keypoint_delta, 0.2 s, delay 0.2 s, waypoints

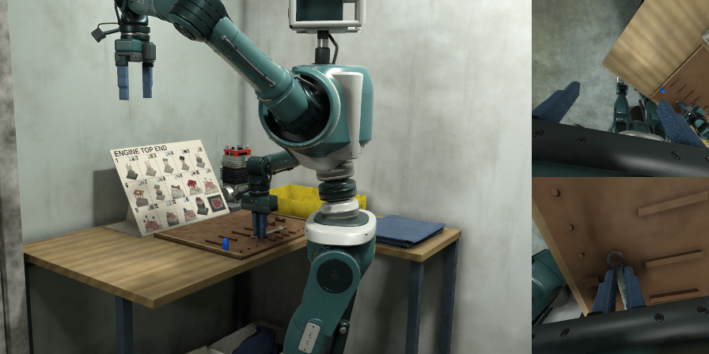R -11 482 1694, 4 100 -2, -80 4 61, 13. L -300 47 1326, 0 100 0, 23 0 97, 110. Base. Camera 1330, 0 18 98, 100 -2 0

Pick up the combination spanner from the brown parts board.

R500494500490501508510500492 B500500500
